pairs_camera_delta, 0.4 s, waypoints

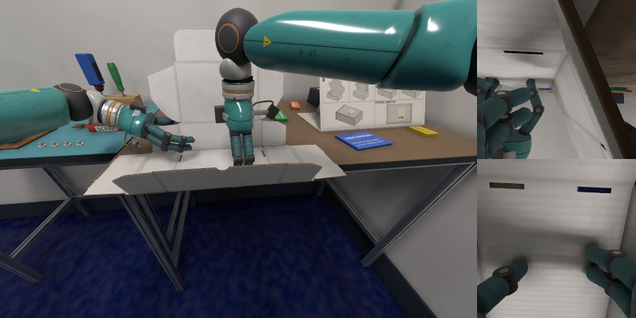R -1 4 384, 0 82 57, 20 56 -80, 60, tips 0 -38 146, 12 38 146, -12 39 146. L -134 -60 419, 89 24 38, -18 -59 79, 52, tips 0 35 145, 12 -34 147, -12 -34 147. Base. Head -6 35. Camera 1042, 0 -82 -57

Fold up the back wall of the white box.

R: position x=+1 y=+14 z=+10 rotation rx=+0.2 ry=-0.4 rz=-0.3 grip=+1 thumb thumb_x=+0 thumb_y=-4 thumb_z=+1 index index_x=+0 index_y=-1 index_z=+1 middle middle_x=+0 middle_y=-6 middle_z=+1 | L: position x=-1 y=+20 z=-5 rotation rx=+11.8 ry=+4.0 rz=+11.3 grip=-15 thumb thumb_x=+0 thumb_y=-5 thumb_z=-1 index index_x=+0 index_y=+0 index_z=+0 middle middle_x=+0 middle_y=+0 middle_z=+0 | base forward=+0 left=+0 turn_left=+0.0
